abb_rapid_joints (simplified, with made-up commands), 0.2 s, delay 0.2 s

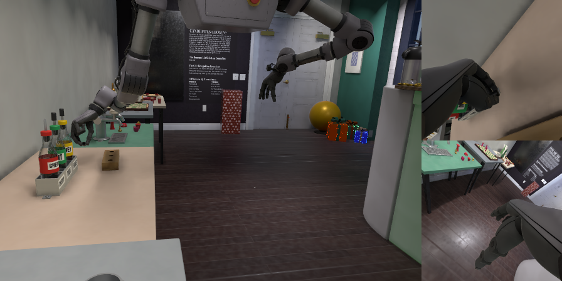R joints -44 62 132 11 -46 54, 336 -388 1040, 0 0 -100, 100 0 0, 96, tips 15 -12 123, 26 105 124, 5 106 125, -16 106 122, -40 102 103. L joints 11 11 62 -27 -88 82, 375 471 853, -34 -1 -94, -3 -100 3, 9, tips 14 -32 124, 21 -56 126, 5 -56 125, -12 -42 56, -28 -39 52. Torso joints 631. Base. Camera -987 422 1188, 91 -35 -24, -35 -93 3
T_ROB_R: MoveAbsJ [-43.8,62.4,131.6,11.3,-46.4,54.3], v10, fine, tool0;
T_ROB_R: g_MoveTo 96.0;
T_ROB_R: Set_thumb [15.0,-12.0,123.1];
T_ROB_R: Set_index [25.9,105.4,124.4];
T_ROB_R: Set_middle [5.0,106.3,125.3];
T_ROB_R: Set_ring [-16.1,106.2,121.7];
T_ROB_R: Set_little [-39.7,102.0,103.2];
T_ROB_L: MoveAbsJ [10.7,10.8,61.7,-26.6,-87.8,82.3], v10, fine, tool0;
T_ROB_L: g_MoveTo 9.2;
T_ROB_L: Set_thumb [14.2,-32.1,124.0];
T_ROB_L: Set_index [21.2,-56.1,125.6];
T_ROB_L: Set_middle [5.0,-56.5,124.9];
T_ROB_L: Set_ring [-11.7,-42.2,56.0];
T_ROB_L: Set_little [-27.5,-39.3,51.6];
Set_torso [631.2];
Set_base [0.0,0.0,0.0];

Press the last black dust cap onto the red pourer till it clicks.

T_ROB_R: MoveAbsJ [-43.9,62.5,131.6,11.2,-46.4,54.4], v10, fine, tool0;
T_ROB_L: MoveAbsJ [10.9,10.2,64.5,-28.9,-98.6,54.8], v150, fine, tool0;
T_ROB_L: g_MoveTo 0.0;
T_ROB_L: Set_thumb [18.2,-62.1,111.3];
T_ROB_L: Set_index [20.2,-39.5,118.3];
T_ROB_L: Set_middle [5.0,-43.0,117.8];
T_ROB_L: Set_ring [-11.6,-42.6,55.7];
T_ROB_L: Set_little [-27.3,-39.2,51.6];
Set_base [-0.1,0.0,0.0];
